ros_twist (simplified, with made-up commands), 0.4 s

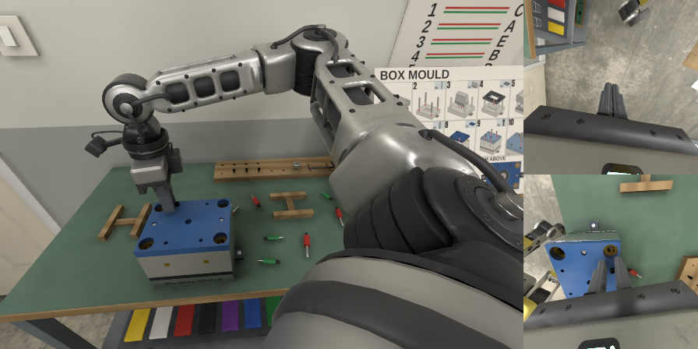R 432 -215 139, 0 0 -100, 79 -62 0, 15. L 337 260 221, 1 0 -100, -71 70 -1, 0. Base. Head -54 36. Camera 92 -70 445, 47 -65 -59, -81 -59 0

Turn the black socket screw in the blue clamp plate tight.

right_twist: {linear: {x: -0.025, y: -0.058, z: -0.001}, angular: {x: -0.01, y: -0.01, z: 0.12}}
right_gripper: {position: 0.015}
left_twist: {linear: {x: 0.000, y: 0.000, z: 0.000}, angular: {x: 0.00, y: 0.00, z: 0.00}}
left_gripper: {position: 0.005}
cmd_vel: {linear: {x: 0.000, y: 0.000}, angular: {z: 0.000}}
head: {pan: 0.00, tilt: 0.00}
